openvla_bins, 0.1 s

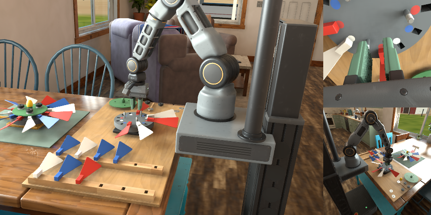R -111 -7 1385, -4 93 36, -98 -11 16, 20. Base. Camera 1353, 4 -94 -35

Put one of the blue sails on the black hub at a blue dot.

125 135 107 128 128 128 81 128 128 128
